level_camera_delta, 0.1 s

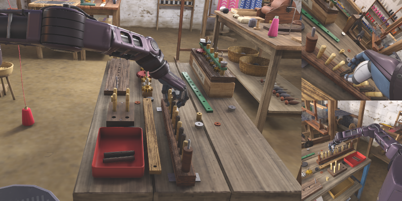R 91 394 805, 0 100 0, 100 0 6, 22, tips 13 22 104, 20 57 106, 5 57 105, -9 34 55, -18 33 50. Base. Camera 482, 2 43 90, 100 -5 0

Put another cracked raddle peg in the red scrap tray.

R501500500500500500491t500504500i500494500m500496500r500500499l500500500 B500500500
